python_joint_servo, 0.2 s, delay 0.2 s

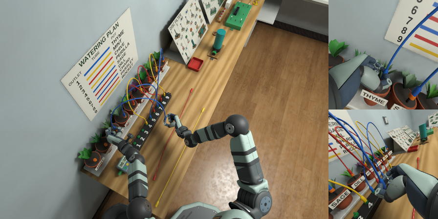R joints 128 27 9 113 -2 61 53, 625 -259 115, 83 47 -29, 49 -87 0, 2, tips 15 28 91, 15 47 92, 5 38 53, -9 37 47. L joints 105 -12 35 51 29 33 65, 769 -28 146, 76 -59 -28, -62 -78 -5, 2, tips 15 -28 91, 16 -46 92, 6 -38 53, -9 -36 47. Torso joints 635. Base. Camera 259 91 1151, 35 -33 -88, -70 -71 -1
right.servo_j([2.233, 0.463, 0.164, 1.964, -0.038, 1.064, 0.933])
right.gripper.move(0.002)
right.move_thumb(0.015, 0.028, 0.091)
right.move_index(0.015, 0.047, 0.092)
right.move_middle(0.005, 0.038, 0.053)
right.move_ring(-0.009, 0.037, 0.047)
left.servo_j([1.825, -0.216, 0.609, 0.896, 0.498, 0.571, 1.140])
left.gripper.move(0.002)
left.move_thumb(0.015, -0.028, 0.091)
left.move_index(0.016, -0.046, 0.092)
left.move_middle(0.006, -0.038, 0.053)
left.move_ring(-0.009, -0.036, 0.047)
torso.move(0.635)
base.move(0.000, 0.000, 0.000)

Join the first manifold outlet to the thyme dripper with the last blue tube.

right.servo_j([2.229, 0.463, 0.169, 1.958, -0.033, 1.059, 0.935])
right.gripper.move(0.000)
right.move_thumb(0.015, 0.035, 0.088)
right.move_index(0.016, 0.039, 0.088)
left.servo_j([1.786, -0.251, 0.570, 0.849, 0.513, 0.573, 1.092])
left.gripper.move(0.000)
left.move_thumb(0.017, -0.051, 0.077)
left.move_index(0.020, -0.025, 0.074)
left.move_ring(-0.009, -0.036, 0.046)
